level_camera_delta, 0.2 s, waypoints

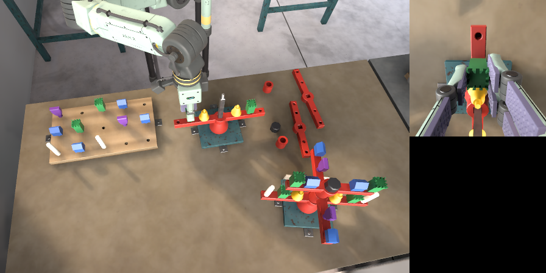R -25 655 413, 1 100 -1, -18 1 98, 22. Camera 776, 2 89 46, 100 -2 0

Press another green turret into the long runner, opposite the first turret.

R496517499501500494478
